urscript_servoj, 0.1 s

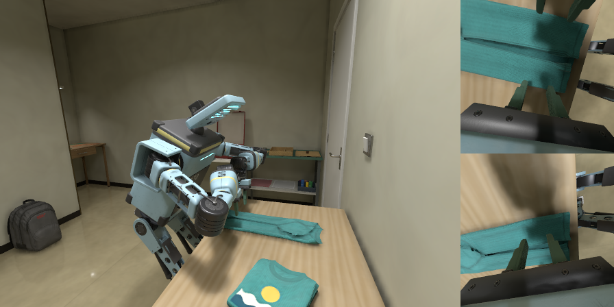R joints 97 30 -83 139 -112 95 18, 317 -66 861, 8 13 -99, -100 5 -8, 38. L joints 102 32 -88 138 70 -88 11, 324 67 858, 8 -15 -99, -100 5 -8, 38. Torso joints 391. Base. Camera 612 -972 1346, -30 93 -20, 95 31 -2
servoj([1.6931, 0.5239, -1.4462, 2.4188, -1.9528, 1.6579, 0.3086]) # right
rq_move(166) # right
servoj([1.7874, 0.5545, -1.5371, 2.4004, 1.2161, -1.5434, 0.1962]) # left
rq_move(166) # left
set_torso([0.391])
set_base([0.000, 0.000, 0.0000])

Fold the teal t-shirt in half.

servoj([1.6925, 0.5260, -1.4459, 2.4127, -1.9522, 1.6547, 0.3016]) # right
servoj([1.7875, 0.5553, -1.5364, 2.3942, 1.2181, -1.5410, 0.1895]) # left
set_base([-0.042, 0.000, 0.0000])
